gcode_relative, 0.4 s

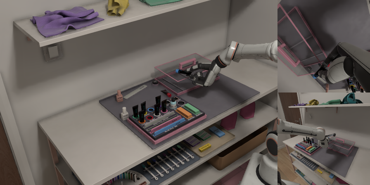R 589 -280 142, 99 -2 -17, -17 1 -99, 0, tips 21 56 176, 23 79 177, 9 62 98, -14 57 87, -30 57 79. Base. Camera 47 1097 931, 45 -72 -52, -86 -51 -5

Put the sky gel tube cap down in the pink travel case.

G91 G1 X-19.1 Y30.2 Z76.4 A-1.8 B7.4 C13.7 S0.4
M100 (thumb) 0.9 0.8 -0.3
M100 (middle) 0.1 0.4 -5.7
M100 (ring) -0.9 1.9 -5.0
M100 (little) -1.0 1.7 -4.4
